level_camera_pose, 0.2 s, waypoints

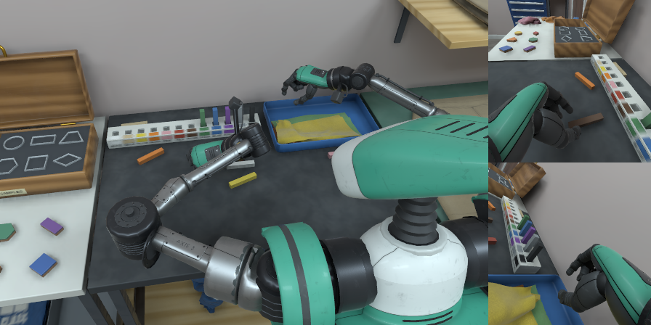R 145 689 949, -41 88 24, -77 -48 43, 17, tips 15 24 124, 15 69 126, 6 43 74, -10 40 66, -21 39 59. L -111 748 751, -21 78 58, 94 0 34, 14, tips 15 -26 124, 15 -67 126, 7 -43 74, -10 -41 66, -22 -39 59. Base. Camera 1593, 1 72 70, 100 -1 0
R536672487459588524423452543017t500500500i500500500m500500500r500500500l500500500 L472687438479578558594500534014t500500500i500500500m500500500r500500500l500500500 B500500500

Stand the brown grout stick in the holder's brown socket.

Rt501501499r501500500 Lt500499500
